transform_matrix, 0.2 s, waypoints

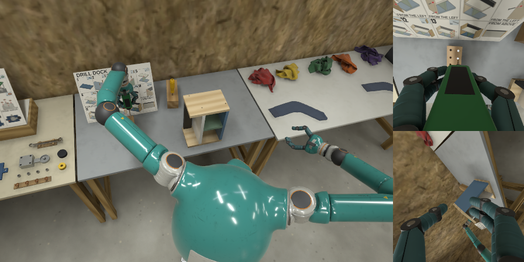R 436 -239 270, 54 77 -35, -70 18 -69, 40, tips 0 -29 145, 12 28 146, -12 28 147. L 426 622 192, 1 -1 -100, 53 -85 1, 35, tips 0 26 145, 12 -26 146, -12 -26 146. Base. Camera -379 83 1235, 58 10 -81, 27 -96 7
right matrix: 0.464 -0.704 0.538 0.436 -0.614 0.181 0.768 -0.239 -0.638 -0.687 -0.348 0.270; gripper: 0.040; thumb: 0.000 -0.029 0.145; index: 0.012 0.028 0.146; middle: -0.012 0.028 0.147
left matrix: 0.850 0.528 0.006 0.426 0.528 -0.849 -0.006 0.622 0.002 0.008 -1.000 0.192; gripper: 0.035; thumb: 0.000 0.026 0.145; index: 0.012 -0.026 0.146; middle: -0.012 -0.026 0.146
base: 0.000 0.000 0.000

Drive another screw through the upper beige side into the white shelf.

right matrix: 0.402 -0.734 0.547 0.439 -0.577 0.261 0.774 -0.235 -0.711 -0.627 -0.319 0.271; thumb: 0.000 -0.029 0.146; index: 0.012 0.028 0.147; middle: -0.012 0.029 0.147
left matrix: 0.850 0.527 0.006 0.426 0.528 -0.850 -0.006 0.622 0.002 0.008 -1.000 0.193; gripper: 0.020; thumb: 0.000 -0.018 0.119; index: 0.012 0.011 0.130; middle: -0.012 0.010 0.130
